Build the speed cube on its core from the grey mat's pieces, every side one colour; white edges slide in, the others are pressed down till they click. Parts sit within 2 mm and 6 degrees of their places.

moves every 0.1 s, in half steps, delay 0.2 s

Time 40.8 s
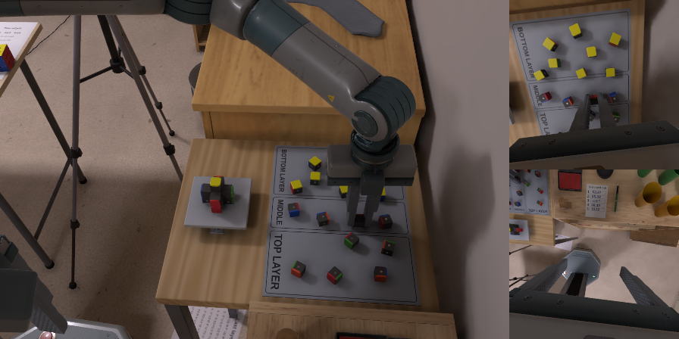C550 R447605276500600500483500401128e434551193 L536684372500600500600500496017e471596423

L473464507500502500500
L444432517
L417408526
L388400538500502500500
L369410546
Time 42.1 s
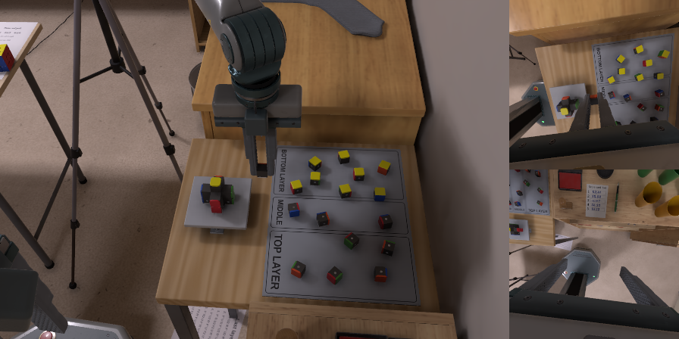C550 R447605276500600500483500401128e434551193 L492664387501600500600499492017e448585459

L446498517
L471498508
L486500502
L494506501
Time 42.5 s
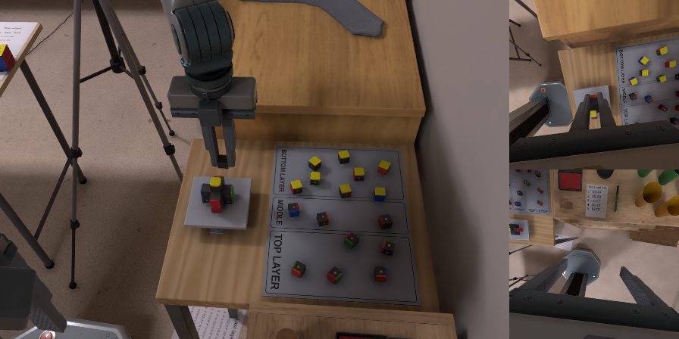C550 R446605276500600500483500401128e434551193 L477665391501600500600499491017e439584467

L496526500
L498544500
L498554498
L500550498
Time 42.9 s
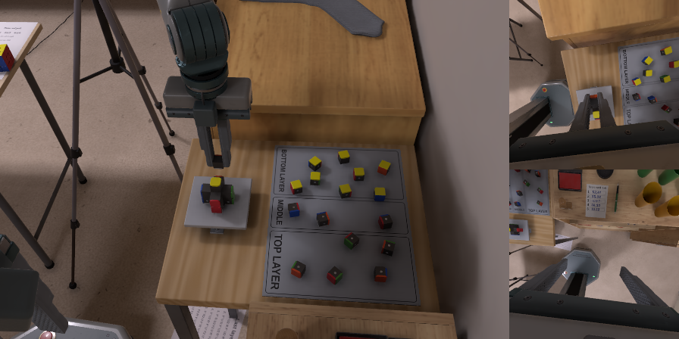C550 R447605276500600500483500401128e434551193 L475666392500600500600500491017e439584467

L498534498
hold
hold
hold
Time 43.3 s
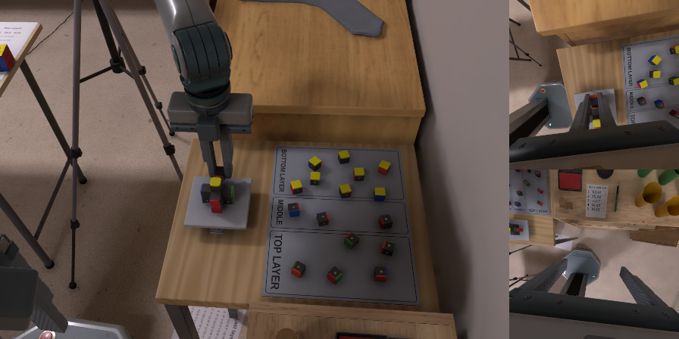C550 R447605276500600500483500401128e434551193 L475674392500600500600500491017e439588466

hold
L498504496
L497510494
L497514494
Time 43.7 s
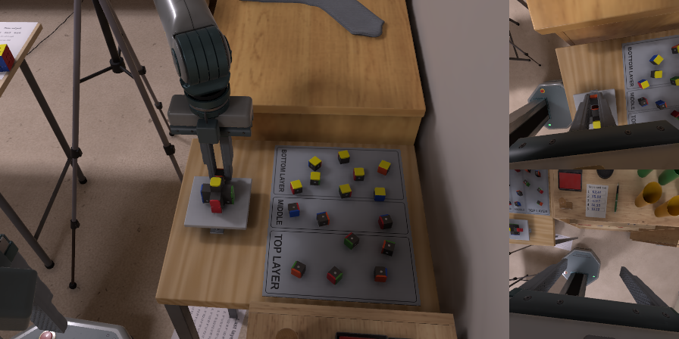C550 R447605276500600500483500401128e434551193 L475675392500600500600500491017e439588466

L497512494
hold
L498502498
L498500498
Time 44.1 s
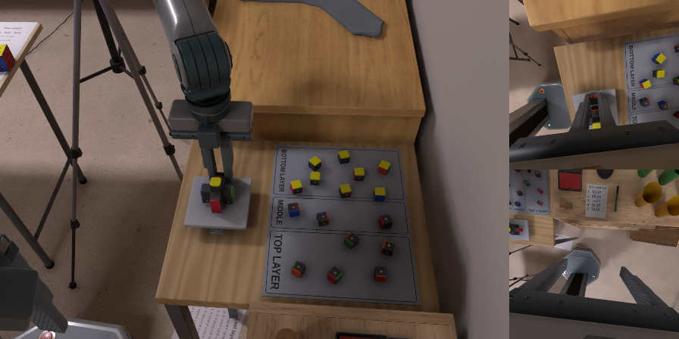C550 R447605276500600500483500401128e434551193 L475677391500600500600500491017e439589466

L498500498500500500510
L498500498500500500507
hold
hold
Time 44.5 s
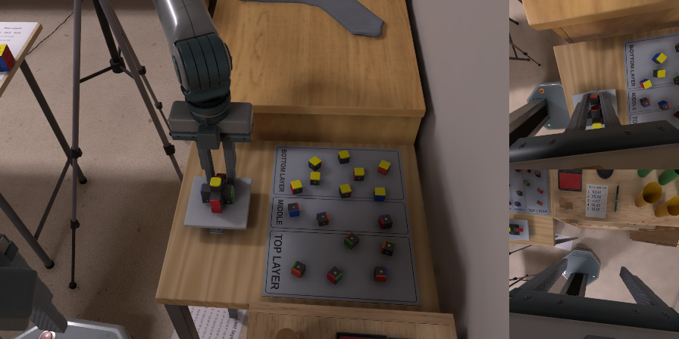C550 R447605276500600500483500401128e434551193 L475677391500600500600500491024e440590465

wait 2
L500496514
L501498528
L502498534
L499498528
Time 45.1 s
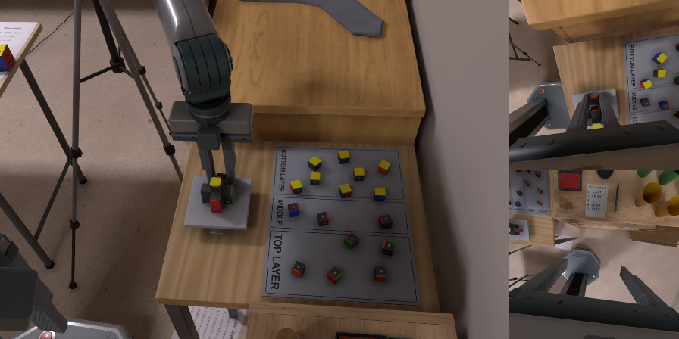C550 R447605276500600500483500401128e434551193 L475678391500600500600500491024e439590466

hold
L499498508
hold
hold
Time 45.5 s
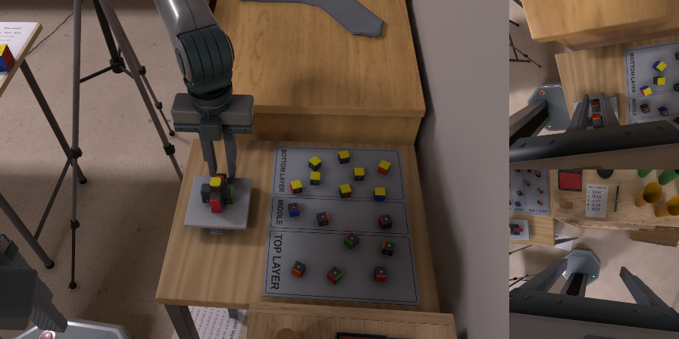C550 R447605276500600500483500401128e434551193 L476677396500600500600500491024e436588468

hold
L498498500500500500476
hold
hold
hold
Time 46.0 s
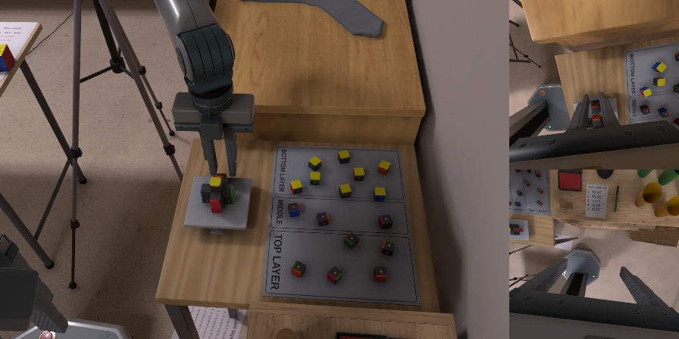C550 R447605276500600500483500401128e434551193 L476678397500600500600500491004e436588468

L497498494
L496498486
L495498478
L495496472
L494496470e522502483
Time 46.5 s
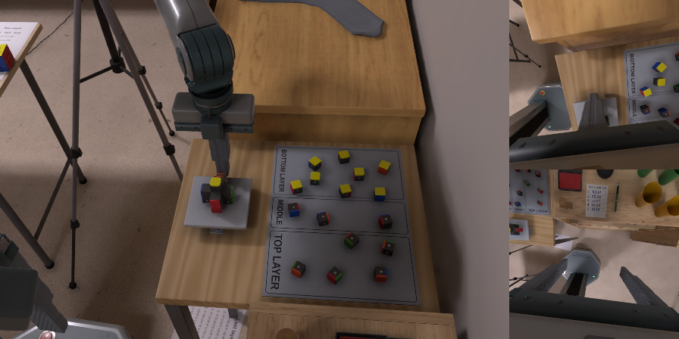C550 R447605276500600500483500401128e434551193 L476678396500600500600500491000e437589468

L495496472
L495498478
L496498484
hold
